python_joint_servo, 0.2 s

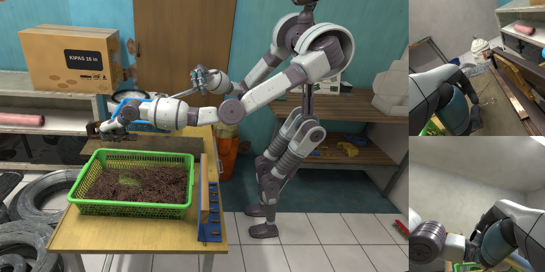R joints 35 20 -28 112 -80 47 151, 549 124 340, -14 87 -47, 42 48 77, 24, tips 21 36 153, 30 80 154, 6 81 154. L joints 67 13 -31 43 30 -49 15, 989 204 69, 5 -13 -99, -100 -4 -5, 0, tips 24 -45 133, 28 -68 135, 9 -55 81. Torso joints 535. Base. Camera 634 1310 816, -8 -85 -53, -100 5 8
right.servo_j([0.611, 0.353, -0.495, 1.957, -1.399, 0.828, 2.630])
right.gripper.move(0.024)
right.move_thumb(0.021, 0.036, 0.153)
right.move_index(0.030, 0.080, 0.154)
right.move_middle(0.006, 0.081, 0.154)
left.servo_j([1.171, 0.235, -0.539, 0.751, 0.516, -0.854, 0.268])
left.gripper.move(0.000)
left.move_thumb(0.024, -0.045, 0.133)
left.move_index(0.028, -0.068, 0.135)
left.move_middle(0.009, -0.055, 0.081)
torso.move(0.535)
base.move(0.000, 0.000, 0.000)

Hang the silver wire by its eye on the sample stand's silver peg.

right.servo_j([0.616, 0.356, -0.497, 1.954, -1.400, 0.833, 2.633])
right.gripper.move(0.010)
right.move_thumb(0.022, 0.040, 0.152)
left.servo_j([1.172, 0.242, -0.536, 0.752, 0.524, -0.858, 0.259])
left.move_thumb(0.025, -0.048, 0.132)
left.move_index(0.028, -0.065, 0.134)
